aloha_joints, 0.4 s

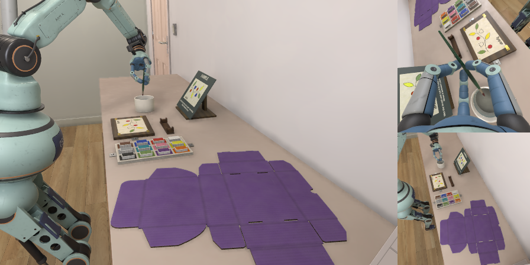R joints -44 43 83 -38 91 -59, 404 210 160, -1 -78 -63, -48 55 -68, 10, tips 0 -13 146, 10 6 145, -11 7 146. Torso joints 278. Base. Camera 237 -1127 418, 28 89 -35, 96 -30 0
[-0.762, 0.758, 1.444, -0.665, 1.591, -1.025, 0.07, 0.000, -0.013, 0.146, 0.010, 0.006, 0.145, -0.011, 0.007, 0.146, 0.278, 0.000, 0.000, 0.000]

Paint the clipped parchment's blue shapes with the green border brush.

[-0.786, 0.896, 1.301, -0.663, 1.613, -1.015, 0.00, 0.000, -0.012, 0.146, 0.006, 0.003, 0.143, -0.009, 0.007, 0.146, 0.278, 0.000, 0.000, 0.000]
